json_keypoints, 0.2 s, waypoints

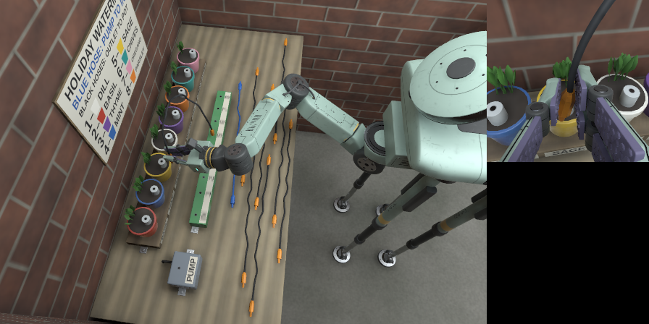R 897 154 197, 91 -15 -39, -17 -99 0, 13. Base. Camera 601 621 1131, 6 -45 -89, -99 -13 0
{"arm": {"points": [788.4, 171.9, 243.9, 899.9, 169.9, 196.5, 894.4, 137.1, 196.7]}, "base": [0.0, 0.0, 0.000]}

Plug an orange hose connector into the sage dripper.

{"arm": {"points": [817.5, 166.6, 225.9, 931.4, 159.8, 187.6, 928.5, 140.0, 187.6]}, "base": [0.0, -0.2, 0.000]}
